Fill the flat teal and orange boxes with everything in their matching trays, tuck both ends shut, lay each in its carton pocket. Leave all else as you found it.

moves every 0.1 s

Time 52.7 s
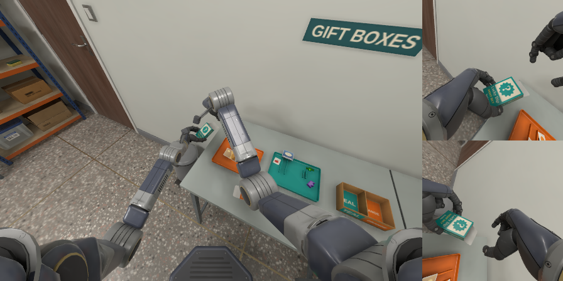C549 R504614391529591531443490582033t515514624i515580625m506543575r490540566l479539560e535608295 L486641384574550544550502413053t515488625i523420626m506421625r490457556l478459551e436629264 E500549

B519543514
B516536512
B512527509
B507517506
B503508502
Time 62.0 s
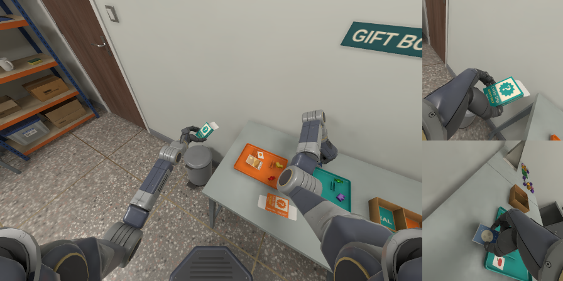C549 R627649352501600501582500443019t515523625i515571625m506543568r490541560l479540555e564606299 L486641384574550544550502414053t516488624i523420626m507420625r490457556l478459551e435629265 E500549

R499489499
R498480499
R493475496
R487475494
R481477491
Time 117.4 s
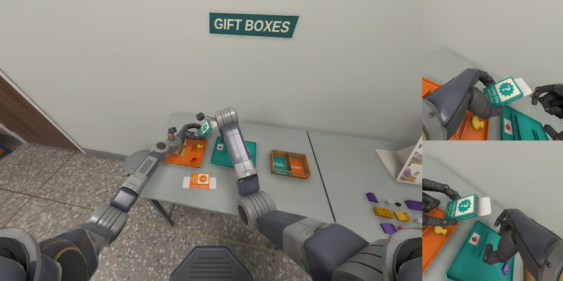C549 R514637378493600501522500598030t516516607i516577609m506544574r490540566l479539559e534619283 L486641389591532526527503404051t515487624i523421625m506421625r490457556l478459551e424622275 E500549

R504539504504499518500t500504499i500497499
R503530501503499511500t500501499i500498499
R501516499502500505500t500504499i501494498m500500499r500500499l500500499
R500505499501500502500t500500499i500498500m500499500r499500500l500500501
R500499499t500504499i500496499m500500499r500500499l500500499
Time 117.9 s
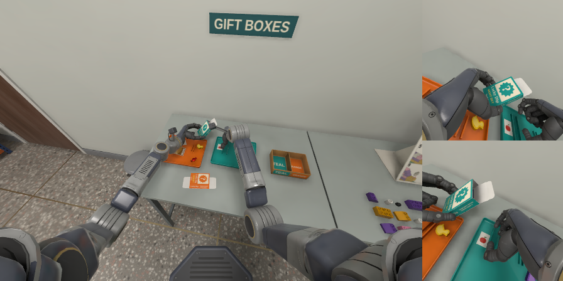C549 R514650380474596505521500598022t516521606i517572607m506544574r490540565l479539559e538624277 L486641389591532526527503404051t515487624i523421625m506421625r490457556l478459551e424622275 E500549

Rt500499501i499502501m500500501r500500501l500500501 L500499499
Rt500499501
hold
Ri500501500
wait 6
R499500499
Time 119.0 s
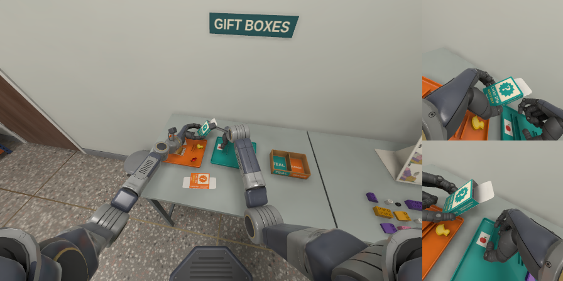C549 R515650379474597505521500598024t516520607i516574608m506544574r490540566l478539560e538624277 L486641389591532526527503404051t515487624i523421625m506421625r490457556l478459551e424622275 E500549

hold
hold
hold
R497506499
R494513498499501500500
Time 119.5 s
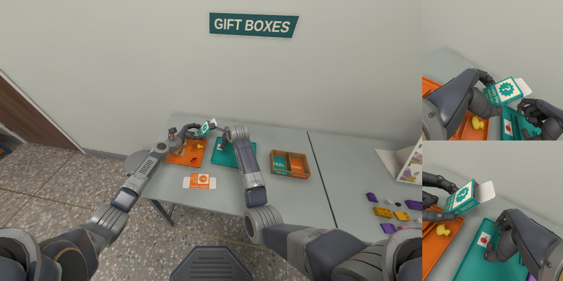C549 R514651380474597505521500598024t516520607i516574608m506544574r490540566l478539560e538624277 L486641389591532526527503404051t515487624i523421625m506421625r490457556l478459551e424622275 E500549

R492516498
R493515498499501500500
R496514498
R498512499
R499511499
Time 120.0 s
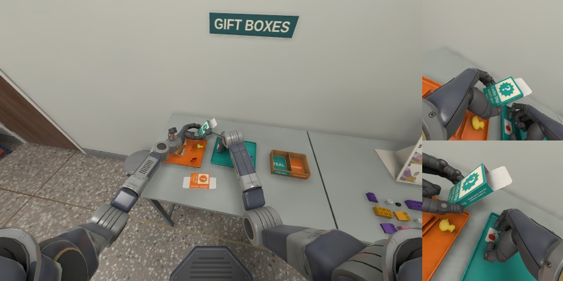C549 R511660379475597504522502597024t516520607i516574608m506544574r490540566l478539560e537624276 L486641389591532526527503404051t515487624i523421625m506421625r490457556l478459551e424622275 E500549

R500510499
R501506499
hold
hold
hold
hold
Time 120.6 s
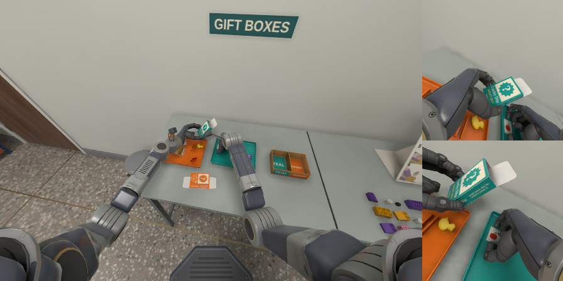C549 R511661380474597504522501597023t516520606i517573607m506544574r490540566l478539560e538624276 L486641389591532526527503404051t515487624i523421625m506421625r490457556l478459551e424622276 E500549

Rt501504500i500497501
Rt501511500i501489501
Rt500502500i500498500m500500499r500500499l501500499
Rt500503499i500498499m500500497r500500497l501500497
Rt500501500i500499499
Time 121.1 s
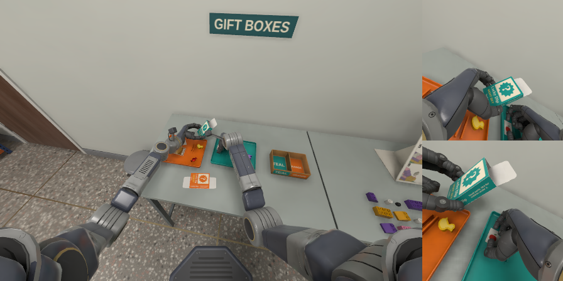C549 R511661380474597504522501597015t518526605i517568606m506544572r490540564l479539558e538624276 L486641389591532526527503404051t515487624i523421625m506421625r490457556l478459551e424622276 E500549

Rm500500497r500500497l501500497
Rm500500497r500500497l501500497
Rt499503500i500497500m500500497r500500497
Rm500500497r500500497l500500498
R500499499500500500500t500502500m500500497r500501497l500501498
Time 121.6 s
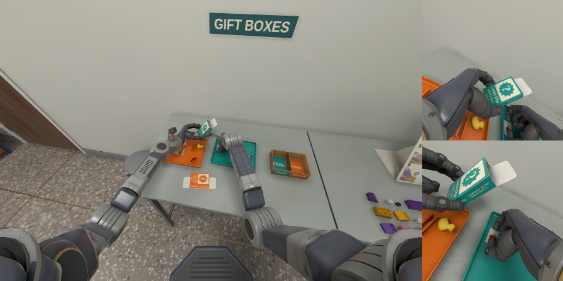C549 R511661380474597505522501597011t517529605i517567606m506544568r490540560l479539554e538624276 L486641389591532526527503404051t515487624i523421625m506421625r490457556l478459551e424622276 E500549

hold
Rt500501500i500498500m500500497
Rt500502500i500498500m500501498r500501499l500501499
Ri500498500
Rt500502500i500498500r499501499
Ri500498500
Rt500499500i500500501m500500501r500501500l500500501
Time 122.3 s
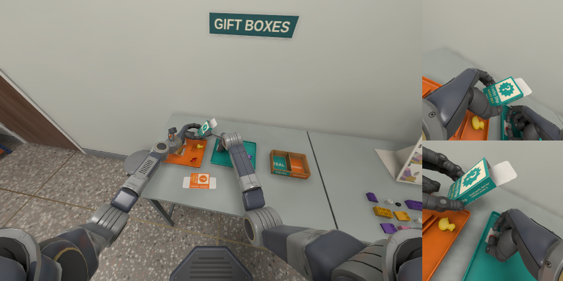C549 R511661379474597504522501597006t517533605i518562606m506545565r490542558l479541552e538624276 L486641389591532526527503404051t515487624i523421625m506421625r490457556l478459551e424622275 E500549

R501497499t500493501i499506501m500499505r500499504
R501495499t499489502i498511501m500498508l501498505
R501494500t499490502i499510501m500499508r500499507l500499503
R500493500t499493501i499506500
R500492499r500499503l500500502
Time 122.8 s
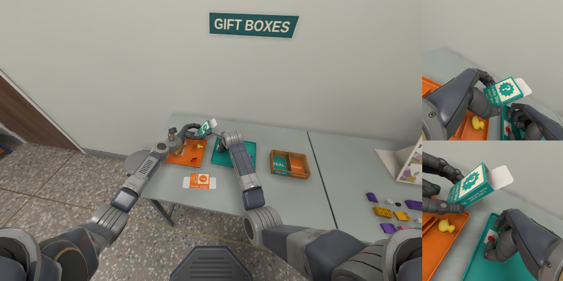C549 R511659380474597504522501597022t516521607i517573608m506543574r490540565l478540556e537624276 L486641389591532526527503404051t515487624i523421625m506421625r490457556l478459551e424622275 E500549

R500493499r500500502
R500494499r500500501
Rl500500502
hold
hold
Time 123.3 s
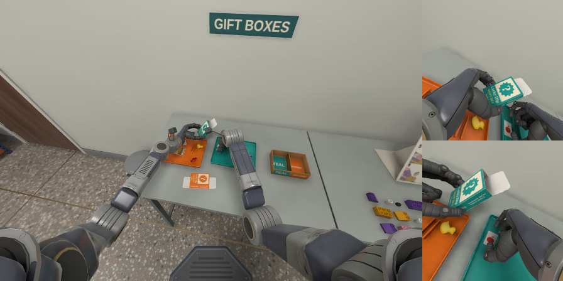C549 R510657380474597504522501597024t516520607i516574607m506543574r490540566l478540559e537624276 L486641389591532526527503404051t515487624i523421625m506421625r490457556l478459551e424622275 E500549

R495502499500498496500
R490505499500496493500l501499500
R492507499500496495500
R497508499
R500509499
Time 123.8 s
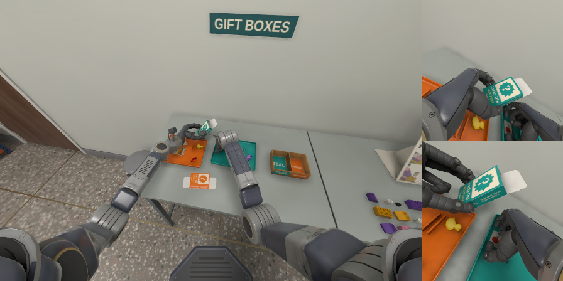C549 R508660379481598503518500598024t516520607i516574607m506543574r490540566l479539559e536623277 L486641389591532526527502404051t515487624i523421625m506421625r490457556l478459551e425622275 E500549

R501509499
R501506499
hold
hold
hold
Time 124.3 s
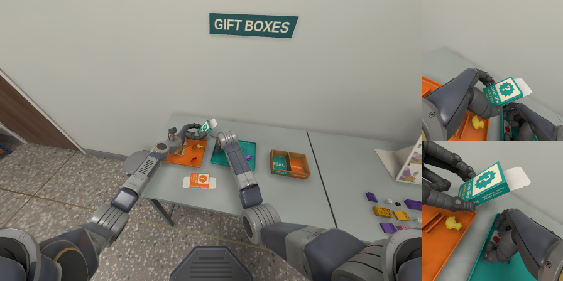C549 R508661380481598503518500598024t516520606i516574607m506543574r490540566l479539559e536623278 L486641389591532526527503404051t515487624i523421625m506421625r490457556l478459551e425622276 E500549

Rt500500501
hold
Ri500501501
R501506498499500500500
hold
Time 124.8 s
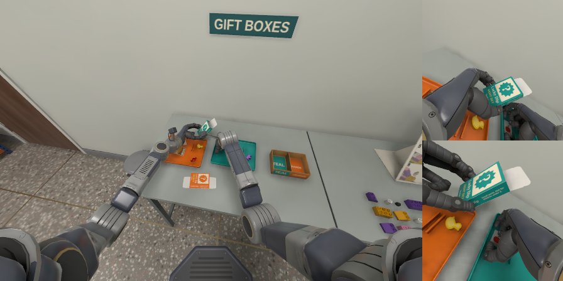C549 R508661380480598503518501598023t517520606i517573607m506543574r490540566l479539559e536623278 L486641389591532526527503404051t515487624i523421625m506421625r490457556l478459551e425622276 E500549

hold
R501506498t501507501i501492501
Rt501511501i501489501
hold
Rt499501499i500499499
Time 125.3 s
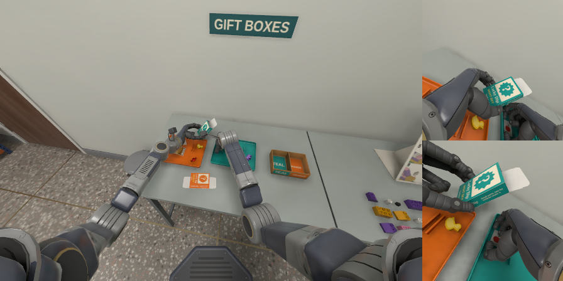C549 R508661381480598503518500598020t517522608i517570609m506543574r490540566l479539559e536623278 L486641389591532526527503404051t515487624i523421625m506421625r490457556l478459551e424622276 E500549

Rt500503498i501497497m500500498r500500498l500501498
Ri501496497m500500497r500500497l500500497
Rm500500497r500500497
Ri500496499m500500497r500500497l501500498
Rm500500497r500500497l501501498
hold
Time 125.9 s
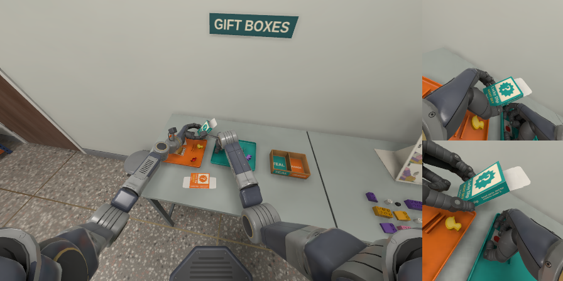C549 R508661380480598503518501598020t517522606i517571607m506543569r490540562l479540555e536623278 L486641389591532526527503404051t515487624i523421625m506421625r490457556l478459551e424622276 E500549

Rm500500497r500500497l500500498
hold
Rm500500497r500501498l500501498
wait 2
R501504498m500501499r500501499l500501499
R501502498
R501501498
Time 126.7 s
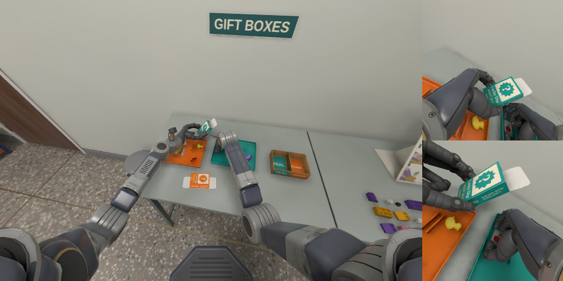C549 R508661380481598502518501598020t517522606i517570607m506544565r490541558l479541552e536623278 L486641389591532526527502404051t515487624i523421625m506421625r490457556l478459551e425622276 E500549

R501499498
R501496498
R500493498t499503499r499501499
R500491499t499502499
R500489499t499501499i501497499m500500501r500500501l500499501
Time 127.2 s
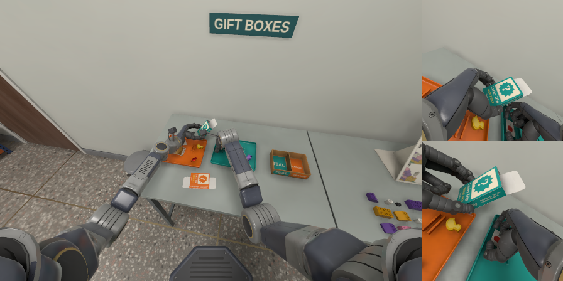C549 R508658379481598502518501598020t517522607i517570607m506544565r490542557l478542552e536623278 L486641389591532526527503404051t515487624i523421625m506421625r490457556l478459551e424622275 E500549

R501489499m500500502l500499502
R500492499r500499502
Rm500500502
hold
R501500499
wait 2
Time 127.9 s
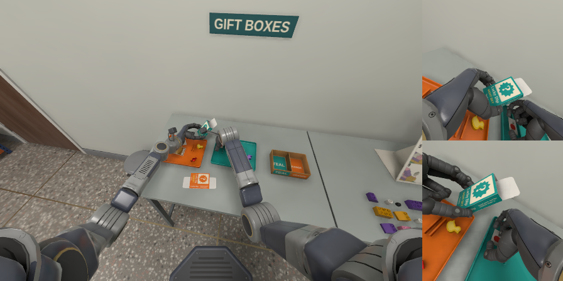C549 R508656379481598502518501598020t517522606i517571608m506544567r490541560l478541554e536622278 L486641389591532526527503404051t515487624i523421625m506421625r490457556l478459551e424622275 E500549

R503488500500499497500
R505476502499497495500
R506467504499496492500
R504463506499494489500
R501461508499493487500
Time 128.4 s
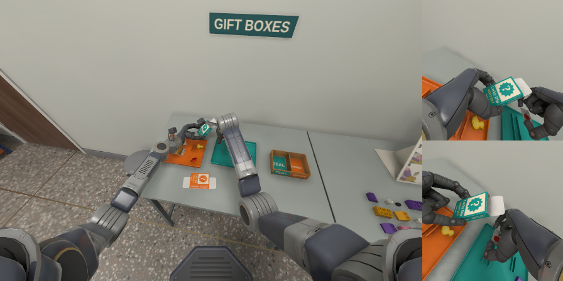C549 R510641382495600500510500599020t517522606i517571608m506544567r490541560l478541554e534618284 L486641389591532526527503404051t515487624i523421625m506421625r490457556l478459551e424622275 E500549

R499462509499492486500
R497465510499491485500
R495468511500491484500
R494472510501491484500
R493475509501491484500
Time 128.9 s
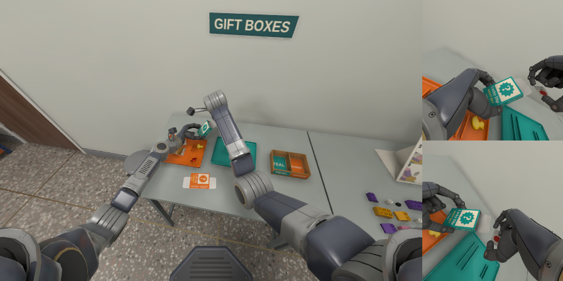C549 R509624388524597501494500600020t517522606i517571608m506544567r490541560l478541554e530606296 L486641389591532526527503404051t515487624i523421625m506421625r490457556l478459551e424622275 E500549

R492479509502491484500
R491484509502491484500
R491491508503491484500
R492497507504491485500
R494505504503492488500
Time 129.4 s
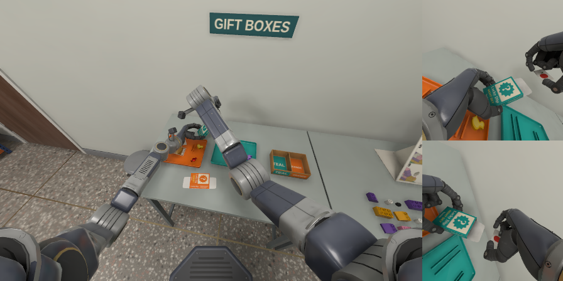C549 R505618393550586512477500597020t517522606i517571608m506544567r490541560l478541554e527599300 L486641389591532526527502404051t515487624i523421625m506421625r490457556l478459551e425622275 E500549

R497510501502494491500
R499508499
R500503499501499499500
hold
hold
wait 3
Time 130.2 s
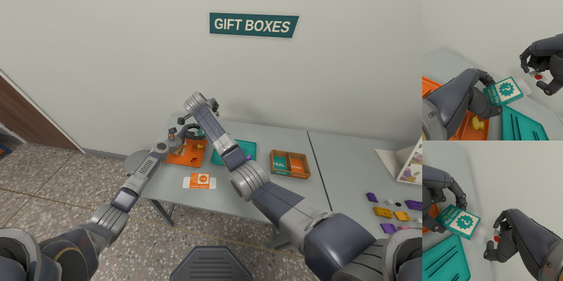C549 R504621394555582515473500596020t517522606i517571608m506544567r490541560l478541554e527600299 L486641389591532526527503404051t515487624i523421625m506421625r490457556l478459551e424622275 E500549

R502499498
hold
hold
hold
R498506499
R495512498t501501499i500497499r500500501l501500501
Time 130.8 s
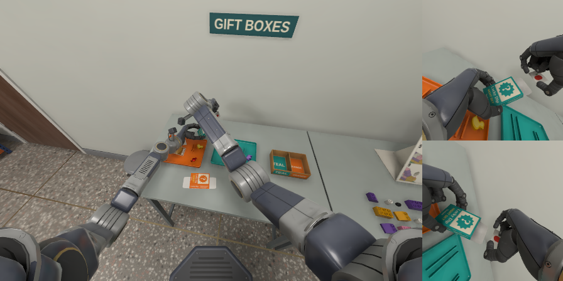C549 R504622394555582515473500596020t517522606i517571608m506544567r490541560l478541554e527600299 L486641389591532526527503404051t515487624i523421625m506421625r490457556l478459551e424622275 E500549

R494514497
R494512497
R495510497
R496509497
R497505498
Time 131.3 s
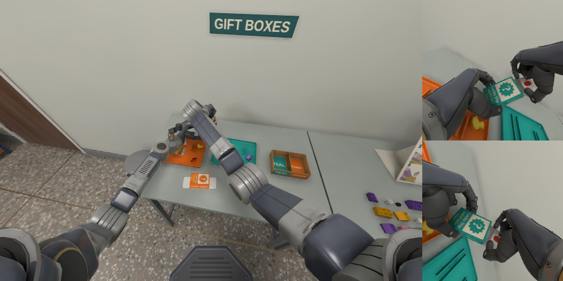C549 R501629393555582515474500596020t518522606i517570608m506544567r490541561l479540555e526601298 L486641389591532526527503404051t515487624i523421625m506421625r490457556l478459551e424622275 E500549

hold
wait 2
Rt500501500i500499500
Rt500501500i500499500
Rt500498500i500502500
Rt500496500i500503500
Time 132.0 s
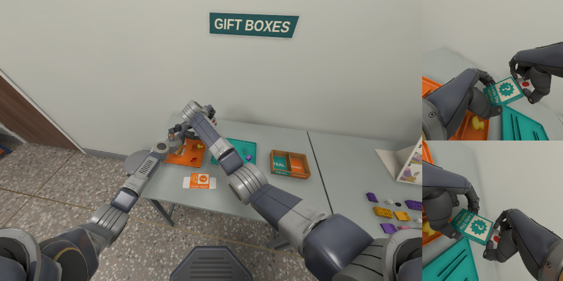C549 R500629393555582515473500596021t518522606i517571608m506544567r490541561l479540555e526601298 L486641389591532526527503404051t515487624i523421625m506421625r490457556l478459551e425622275 E500549

Rt499495500i499505500
Rt498494502i499507501m500499503r500500502l500500502
Rm500499505l500498503
Rm500500505r500500502
Rm500500504r500500502l500499503
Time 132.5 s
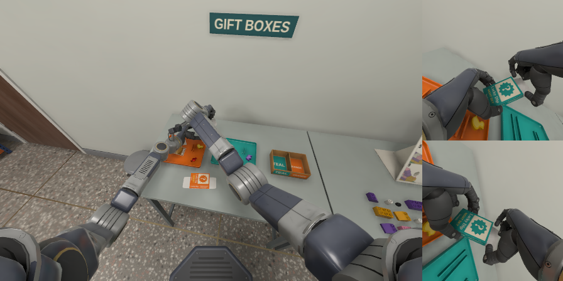C549 R500629393555582515473500596031t516515608i516579609m506543572r490541563l479539557e526601298 L486641389591532526527503404051t515487624i523421625m506421625r490457556l478459551e425622275 E500549

Rr500500502
Rr500500502
hold
Rr500499501
Rr500499501
R502498499
R503496499
R504491499
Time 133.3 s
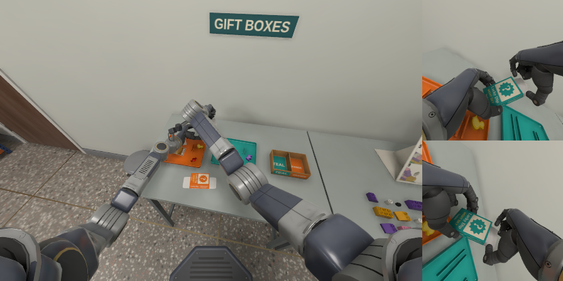C549 R501628393555582515473500596032t516514608i516579609m506543574r490540566l478539559e526601298 L486641389591532526527503404051t515487624i523421625m506421625r490457556l478459551e425622275 E500549

R505486500
R507481501
R508478501
R507481500
R504490499
